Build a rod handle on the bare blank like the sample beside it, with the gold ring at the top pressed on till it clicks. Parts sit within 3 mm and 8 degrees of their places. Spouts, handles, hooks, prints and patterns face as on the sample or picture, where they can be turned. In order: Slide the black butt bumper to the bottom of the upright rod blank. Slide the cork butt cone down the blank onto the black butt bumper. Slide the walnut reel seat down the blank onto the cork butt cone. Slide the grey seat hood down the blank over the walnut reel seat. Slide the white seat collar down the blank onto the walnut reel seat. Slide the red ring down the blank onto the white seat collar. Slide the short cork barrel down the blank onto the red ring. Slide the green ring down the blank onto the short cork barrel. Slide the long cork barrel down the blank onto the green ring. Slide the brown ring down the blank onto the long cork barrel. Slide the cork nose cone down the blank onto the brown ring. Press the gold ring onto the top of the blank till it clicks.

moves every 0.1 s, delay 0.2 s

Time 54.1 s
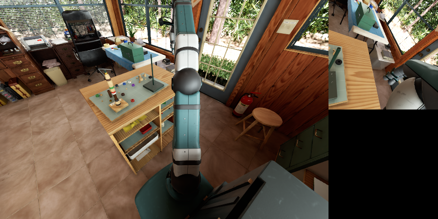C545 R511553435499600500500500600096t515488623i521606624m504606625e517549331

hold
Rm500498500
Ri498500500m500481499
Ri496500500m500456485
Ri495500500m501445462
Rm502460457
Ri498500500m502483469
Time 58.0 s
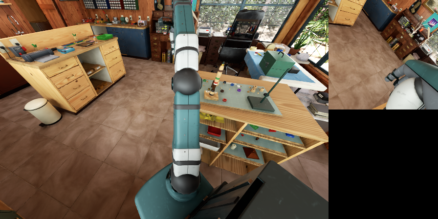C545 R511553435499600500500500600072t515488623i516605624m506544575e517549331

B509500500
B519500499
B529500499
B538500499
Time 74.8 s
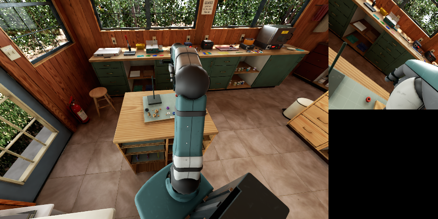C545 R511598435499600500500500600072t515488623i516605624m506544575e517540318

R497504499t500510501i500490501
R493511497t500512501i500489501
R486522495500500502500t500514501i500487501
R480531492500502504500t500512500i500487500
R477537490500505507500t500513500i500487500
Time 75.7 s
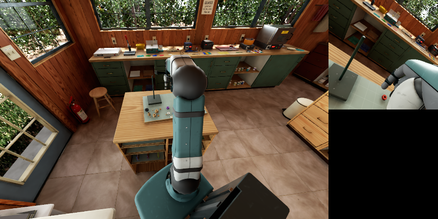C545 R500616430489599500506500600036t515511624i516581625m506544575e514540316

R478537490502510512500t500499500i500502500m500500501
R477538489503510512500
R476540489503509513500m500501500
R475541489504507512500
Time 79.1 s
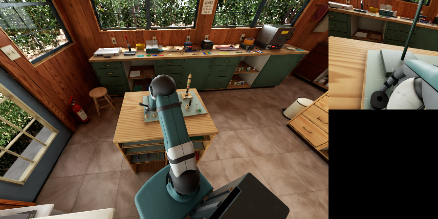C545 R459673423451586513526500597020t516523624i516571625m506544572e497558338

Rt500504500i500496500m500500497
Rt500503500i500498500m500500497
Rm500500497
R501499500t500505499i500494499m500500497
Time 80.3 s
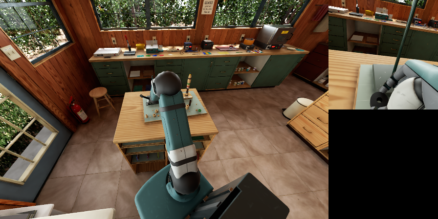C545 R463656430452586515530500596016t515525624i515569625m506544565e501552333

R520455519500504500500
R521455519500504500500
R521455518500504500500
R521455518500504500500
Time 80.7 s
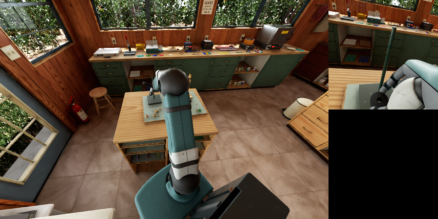C545 R471636439453586518535500594016t515525624i515569625m506544565e506547328

R519456520500504500500
R516457522500503500500
R508460526
R501465527
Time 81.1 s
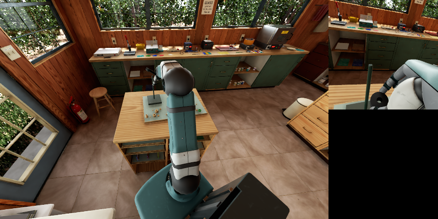C545 R480616447454586520541501591016t515525624i515569625m506544565e509545326

R496476521t500507499i501494499
R495486513
R496493505t500506499
R498498501501500500500
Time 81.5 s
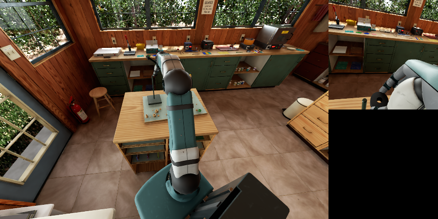C545 R480603457454587520541501591016t515525624i515569625m506544565e509549331

R500500500i501494499
hold
R499500500
R492502502500499500500
R485504505500498500500
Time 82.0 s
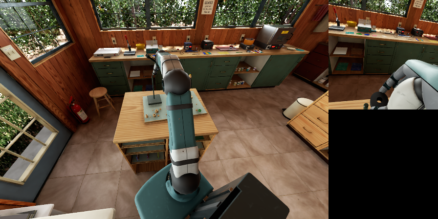C545 R479602458454586521541500591016t515525624i515569625m506544565e509550332

R486505505500498500500
R491505503
R496506501500499500500
R498508500
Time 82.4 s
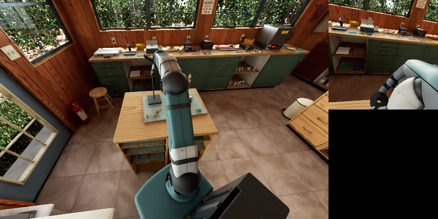C545 R475603459454587520539500592016t515526624i515569625m506544565e507552334

R499510500
R500509500
R501505500
Rt501506499
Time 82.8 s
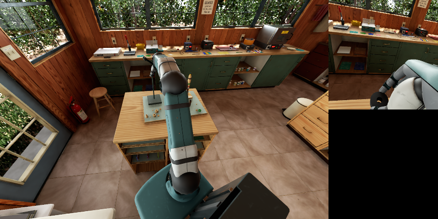C545 R474607459454587519538500592016t515526624i515569625m506544565e506553335

Rt501507498i501492498m500501499
Rt500509498i501491498m500501498
R500503500t500512497i502487497
R500505500t500521494i502480494
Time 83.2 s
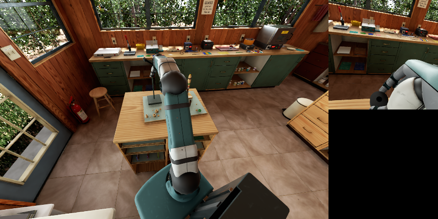C545 R474607460454586520539500592016t516526624i515569625m506544565e506553335

R500508500t501527491i503473490
R500511500t501527491
R501511500i505473490
R501508500
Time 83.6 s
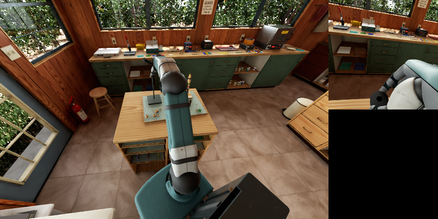C545 R474608460454586520539500592015t516527624i515568625m506545563e506553336

Rm500500499
hold
hold
R500502500t500514496i501486496
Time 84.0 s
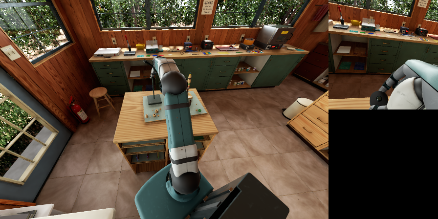C545 R474610460454586520539500592015t516527624i516568625m506545563e506553336

R500499500t501500500i499500500m500500501
R501492499t500498500i500502500
R503485498t500496500i500504500
R503487498i501502500
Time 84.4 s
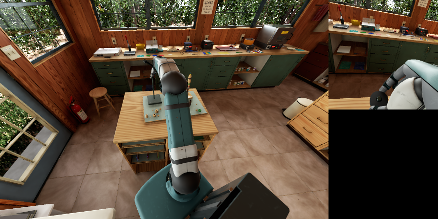C545 R474610459454587519539500592017t516525624i516570625m506545563e506553336

R501495499500500500500t500496500i500501500m500499503
Rt499497500i499501500m500499506
Rt499506500i499496500m500499510
Rt499512500i499490500
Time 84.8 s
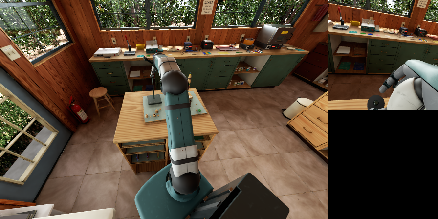C545 R475606459454587519539500592022t516521624i516572625m506544565e507552334

Ri500489500
Rt500502500i500497500
Rt501508498i502491498m500500498
Rt500501500i500497500m500500501
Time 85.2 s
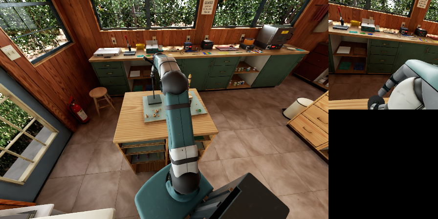C545 R474606459454587519539500592007t515531624i515563625m506543574e507552334

Rt501508498i501491498m500500499
Rt499499501i499502501m500500501
R500501500t500504499i500496499m500500499
R500505500t499496501i499504501m500500501
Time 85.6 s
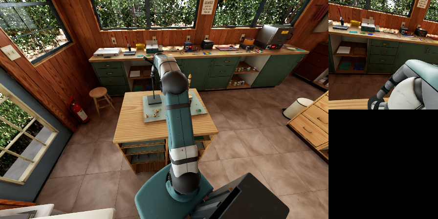C545 R474606459454587519539500592000t516536623i516556624m506543573e507552335

R500510500t500498501
R500518500t500497501
R500528500i499504501
R500539501t499497501
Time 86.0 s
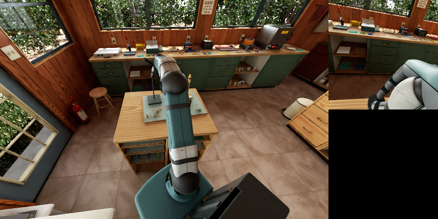C545 R474608459454586520539499592000t516535624i516558624m506543574e507552335

R499546501t498497501i499504501
R499548500
R499549500t497497501i499505502
R499549500t497496501
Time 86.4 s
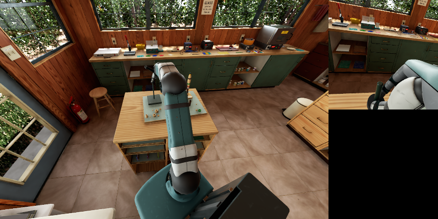C545 R475622459454586520539499592001t517535624i516558625m506544574e506554337

R499550500
R500550500t497495501i499505501
R500549500
R500549500t497494501
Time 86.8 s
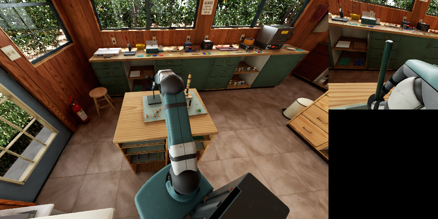C545 R474640459454586520539499592001t516535624i516559625m506544574e505559342

R500549500i499506501
R499544500
R499536500t498494501
R500526500i499506502
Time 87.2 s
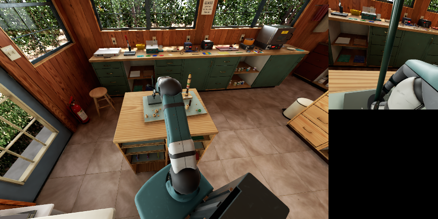C545 R475658459454586520539499592002t515534624i516559625m506544574e504566348

R500519500
hold
Rt499499500
Ri499505500
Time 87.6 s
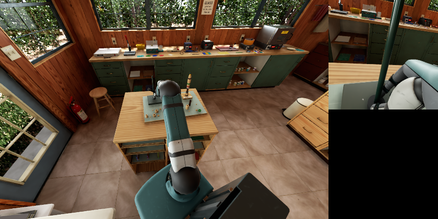C545 R474665460454586521539499592007t515531625i516561626m506544574e504571351

Rt499500500
R499509499t499496500i498509500
R499503499
R500497499t499495500i497509501
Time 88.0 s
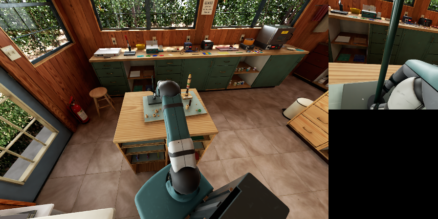C545 R475665460454586521539499592007t515531625i516562625m506544574e504571351

R500496500t500498500i498508501
Rt501501500i500499500
Rt501502500i501495500
Rt501502500
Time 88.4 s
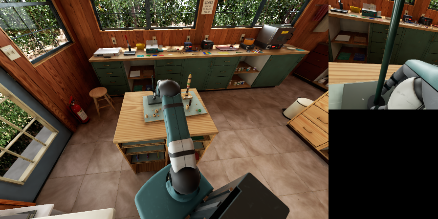C545 R475664459454587519539500592015t514527625i514570626m506544574e504570350

R501500499
R507499496500501500500i500498499
R514497493499501499500t500495500i500504500
R523494484498498495500t500488500i500512500
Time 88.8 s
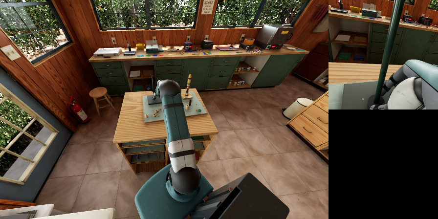C545 R475664458454587519539500592011t515529625i515565626m506543574e504570350

R529492475497495491500
R526491471496492489500
R519493471495489487500
R514495472495488487500
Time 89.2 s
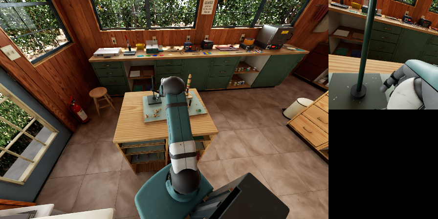C545 R485662450462591515535499594026t515518625i515576626m506544574e508564346

R510495473496487488500
R508496472497486488500
R506497470498486489500
R503499466499487490500
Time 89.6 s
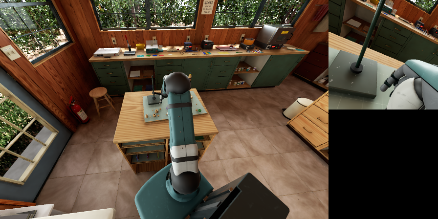C545 R492660437478597504517500599029t515517625i515577626m506544574e510555338

R501501465499488491500
R497505473499491494500
R493508485499495497500
R495506495499498499500
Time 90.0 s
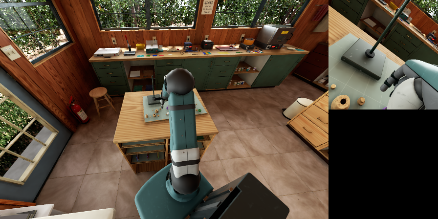C545 R494660423492600500498499600029t515517625i515577626m506544574e511549331

R498502499
hold
hold
R495503500500499500500t500499500i500501500
R490506499500498500500
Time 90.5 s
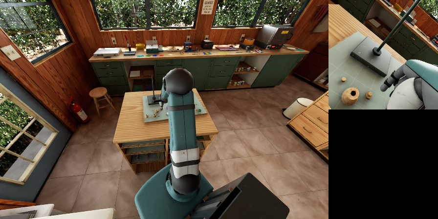C545 R492661421493600499495500600029t515517625i515577626m506544574e510548330

R482510498500496500500
R476514497500495500500
R479517497500496500500
R486518498
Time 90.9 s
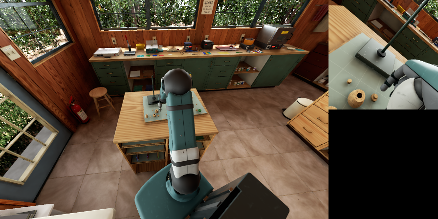C545 R488664420493600499492500600030t515516625i515578626m506544574e508549331

R494515499500499500500
R497510499
R499505499
R500502500
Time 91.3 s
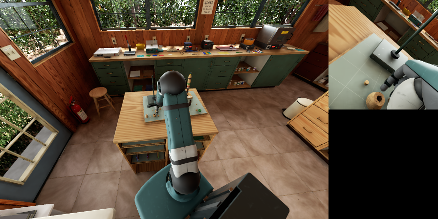C545 R482671419493600499487500599030t515516625i515578626m506544574e505553335

hold
Rt500506500i500494500
hold
Rt500506500i500494500
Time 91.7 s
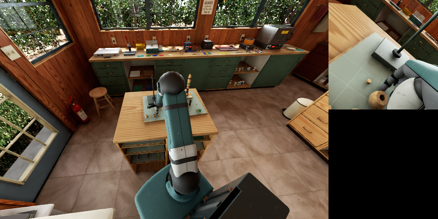C545 R481672419493600499487500599029t515516625i515577626m506544574e505554336

R500500499500500500500t500505500i500493500
Rt500505500i500493500
Rt500505499i500492499
Rt500505499i500492499
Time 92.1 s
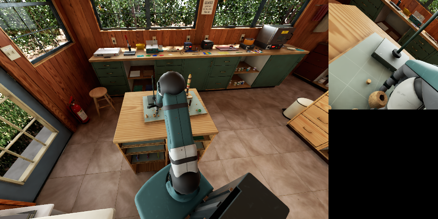C545 R481672419493600499487500599019t515523625i515571626m506543574e505553335

Rt500503499i500494499
Rt500507499i501491498m500500498
Rt501510498i502489497m500500497
Rm500500497
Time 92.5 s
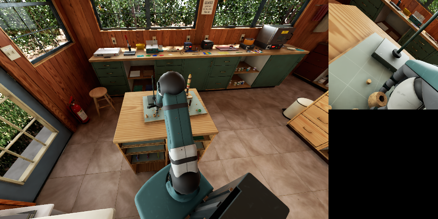C545 R481672419493600499487500599016t515525624i515568626m506543574e505553335

Rt501511497m500500497
Rm500500497
Rm500500497
hold
R500497501m500500497
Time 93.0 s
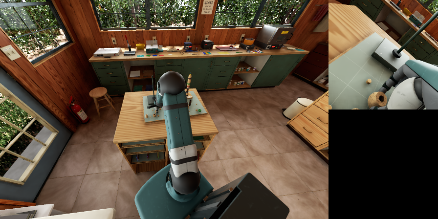C545 R481672419493600499487500599015t515525624i516567626m507544569e505553335

R500490501
R500480504m500500497
R499469511
R500461520500501500500i501489497m500501498
R501457525
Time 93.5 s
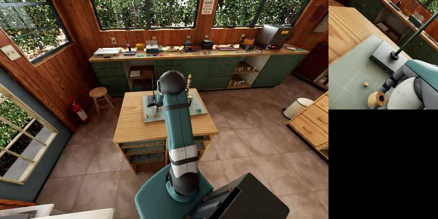C545 R481668420493600499487500599015t515526624i516567626m507544566e505551333

R503456528500502500500
R505456528500502500500
R507456529500502500500
R508456529500502500500
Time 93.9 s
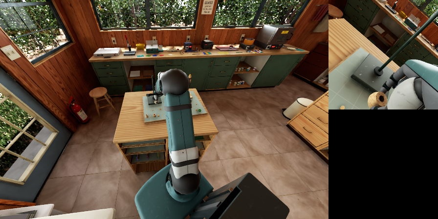C545 R482650430493600499489500599015t515525624i515567625m507545564e507549330

R508457529500502500500
R508457530501502500500
R506457531501502500500
R502457530
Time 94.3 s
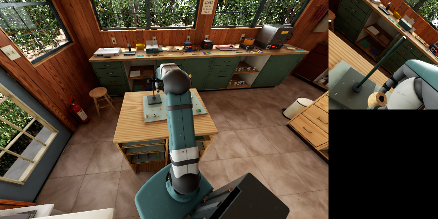C545 R485631443493600499492501600015t515525624i515567625m507545564e508550332

R494458528
R486461525500499500500
R484469519500498500500
R486479510501498500500
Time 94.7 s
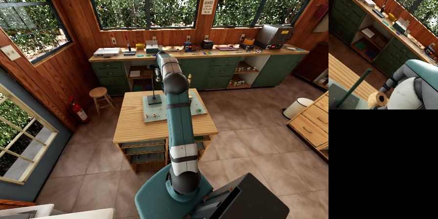C545 R485612455493600499494500600015t515525624i515567625m507545564e508557340

R491488504
hold
R498499500
hold
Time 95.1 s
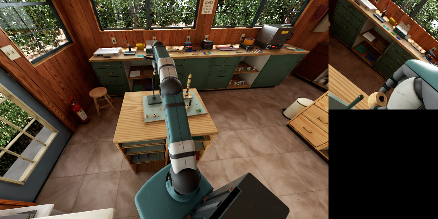C545 R480602461493600499491500600015t515525624i515567625m507545564e505566347

hold
hold
R491502500500499500500
R484504499500497500500
